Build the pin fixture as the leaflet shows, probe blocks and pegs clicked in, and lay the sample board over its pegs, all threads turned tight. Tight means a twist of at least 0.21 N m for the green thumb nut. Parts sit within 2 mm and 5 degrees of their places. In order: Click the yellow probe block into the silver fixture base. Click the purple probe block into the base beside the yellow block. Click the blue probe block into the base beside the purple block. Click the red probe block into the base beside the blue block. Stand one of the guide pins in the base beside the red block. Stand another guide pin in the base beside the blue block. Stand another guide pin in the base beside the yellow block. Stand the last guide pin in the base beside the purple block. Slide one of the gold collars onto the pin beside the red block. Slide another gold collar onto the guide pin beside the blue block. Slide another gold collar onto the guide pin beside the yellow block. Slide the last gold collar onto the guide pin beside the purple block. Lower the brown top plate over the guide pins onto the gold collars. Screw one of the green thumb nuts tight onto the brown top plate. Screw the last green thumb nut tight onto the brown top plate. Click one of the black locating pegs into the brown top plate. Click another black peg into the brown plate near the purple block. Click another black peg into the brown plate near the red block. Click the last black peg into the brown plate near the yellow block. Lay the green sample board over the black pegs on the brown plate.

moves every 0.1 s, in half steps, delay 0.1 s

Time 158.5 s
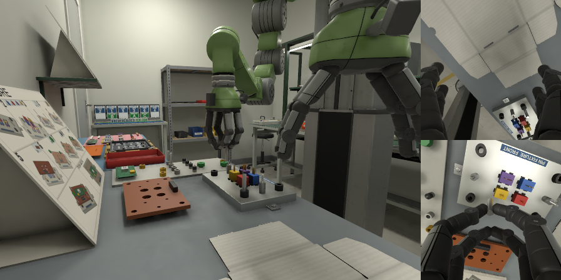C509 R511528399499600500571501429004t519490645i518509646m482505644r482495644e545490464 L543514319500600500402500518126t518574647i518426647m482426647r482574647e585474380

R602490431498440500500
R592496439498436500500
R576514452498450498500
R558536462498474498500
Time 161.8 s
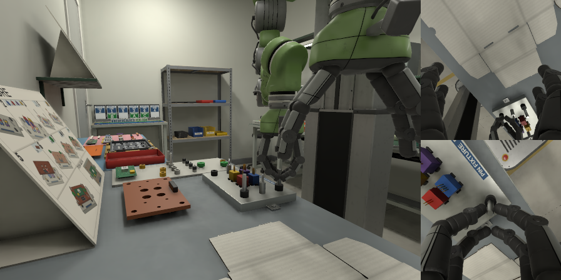C509 R540541378500600500597500475009t519487646i518512646m482508644r482492645e552492453 L543514319500600500402500518126t518574647i518426647m482426647r482574647e585474380

R496460507m500508501r500492501
R472456524500504500500m500507501r500493501
R447464545500506500500m500505501r500496501
R422478564500510500500r500497501
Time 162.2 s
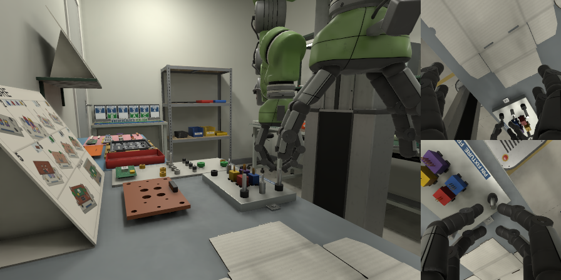C509 R538535380500600499597500475019t519483646i518518646m482515645r482484646e552491454 L543514319500600500402500518126t518574647i518426647m482426647r482574647e585474380

R410490574502514500500t500499501
R402498578502516500500
R402502580502516500500
R402502580502516502500
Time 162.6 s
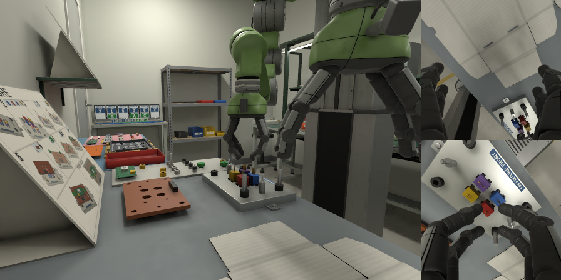C509 R521532394501600499594499466021t519482647i518518647m482518646r482482646e548492463 L543514319500600500402500518126t518574647i518426647m482426647r482574647e585474380

R404502579502514502500
R404500579502514502500
R402500580502514500500
R401502582502514500500
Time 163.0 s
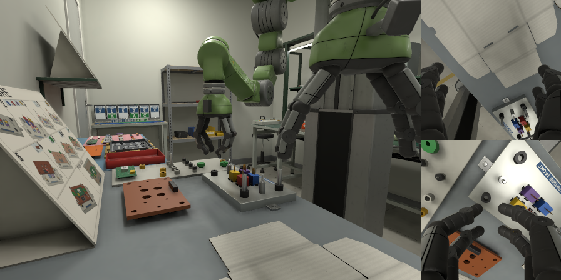C509 R499532412500600499590499456021t519481647i518518647m482518646r482482646e543492470 L543514319500600500402500518126t518574647i518426647m482426647r482574647e585474380

R402502580502514502500
R404502581502514502500
R404502579502514502500
R410506574502514502500
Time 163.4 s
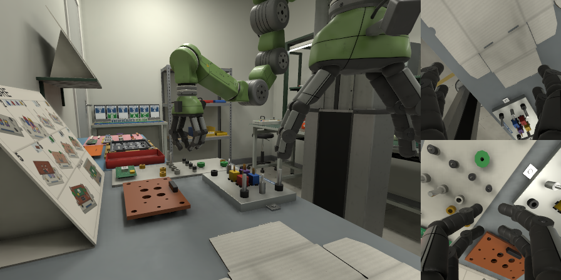C509 R481532426501600500585499448021t519481647i518518647m482518646r482482646e538491472 L543514319500600500402500518126t518574647i518426647m482426647r482574647e585474380

R422512566502514502500
R444522547
R467526529500504502500
R487518513
